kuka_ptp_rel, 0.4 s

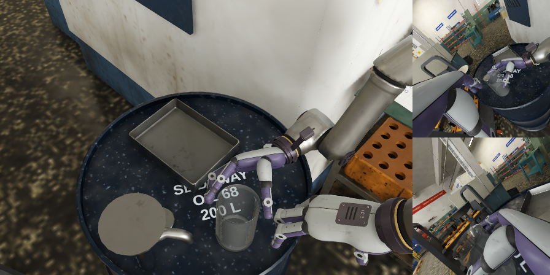R joints 20 25 132 -54 -53 82, 558 -246 118, 37 89 -26, 92 -38 0, 106, tips 16 -12 136, 28 115 137, 6 116 138, -18 116 134. L joints -52 27 92 -34 45 36, 452 -102 247, 0 0 -100, -86 51 0, 106, tips 17 12 136, 28 -115 137, 6 -116 138, -18 -116 134. Camera 650 124 822, -4 -62 -79, -100 8 -1

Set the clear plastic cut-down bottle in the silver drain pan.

R: PTP_REL {A1 -0.96, A2 2.16, A3 0.07, A4 2.30, A5 -1.51, A6 -2.17}
